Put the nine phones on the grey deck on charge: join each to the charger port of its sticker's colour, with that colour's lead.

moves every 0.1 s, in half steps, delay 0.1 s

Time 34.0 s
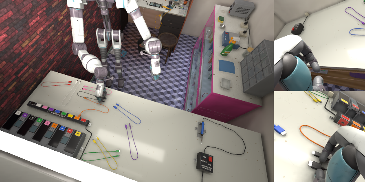C560 R437776390510599496464500407009t524536634i526578634m508554593e370743508 L542727415500600500470500595002t524458633i527425635m509446593e545739532

Ri499502502
Ri499503503
hold
R498512501i499504504
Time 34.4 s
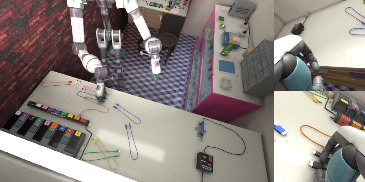C560 R437776390510599495464499407009t524537634i527577633m508554593e370743508 L542727415500600500470500595002t524458633i527425635m509446593e545740532

Ri499505504
hold
Ri499505504
Ri499505504
R498512499i499506504
R499510496
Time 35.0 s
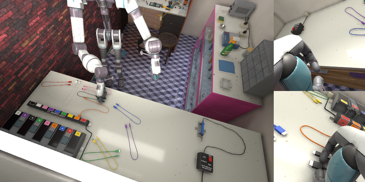C560 R437776391510599495464499407009t524537634i526578635m508554593e370743508 L542727415500600500470500595002t524458633i527425635m509446593e545740532

R499508496t500504500i500498502
Rt500506500i500496501
Ri501495500
Rt500503500i501495500
Rt500498500i500501501
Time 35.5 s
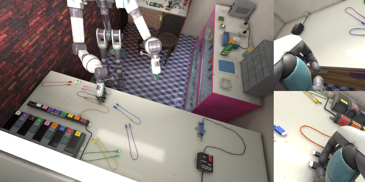C560 R437776390510599495464499407002t524542634i527574635m508554593e370743508 L542727415500600500470500595002t524458633i527425635m509446593e545740532

Rt500502498i500497499m500500498
Rt501507496i501493497m500499496
Rt501511495i501491495
Rm500500496
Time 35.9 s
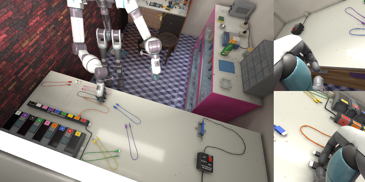C560 R437776390510599496464500407002t524541633i527572635m508554591e370743508 L542727415500600500470500595002t524458633i527425635m509446593e545740532

R498504501t501512495i502489495m500500496
R498500501m500500496
R498494499m500500496e494494494
R498480499
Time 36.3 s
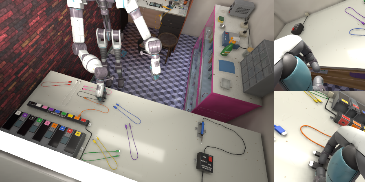C560 R437776390510599496464500407001t524541633i527572635m508554586e370743508 L542727415500600500470500595002t524458633i527425635m509446593e545740532

R498460501m500500496
R501462502
R502480501m500500497
Rm500501498
